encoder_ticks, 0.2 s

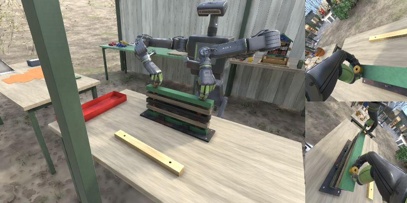R joints 99 44 -99 86 124 -63 -51, 510 -148 1016, 0 -1 -100, 10 100 -1, 19, tips 16 31 124, 24 64 125, 6 65 125, -10 43 56, -22 42 51. L joints 112 31 -113 108 70 -86 112, 510 153 1015, 0 0 -100, -82 -57 0, 19, tips 15 -30 124, 24 -62 125, 6 -65 125, -10 -43 56, -22 -42 51. Torso joints 428. Base. Camera 1331 424 1399, -72 -52 -45, -59 81 0
3175,2552,923,3022,3462,1334,1466,19,16,31,124,24,64,125,6,65,125,-10,43,56,-22,42,51,3327,2405,763,3279,2842,1065,3321,19,15,-30,124,24,-62,125,6,-65,125,-10,-43,56,-22,-42,51,428,0,0,2048

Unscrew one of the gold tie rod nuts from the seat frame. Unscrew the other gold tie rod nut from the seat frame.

3137,2449,967,2840,3545,1104,1138,4,15,49,117,23,55,122,6,56,122,-10,43,56,-22,42,51,3306,2309,772,3155,2958,918,3551,4,16,-44,120,23,-56,123,6,-59,123,-11,-43,56,-21,-42,51,426,0,0,2048
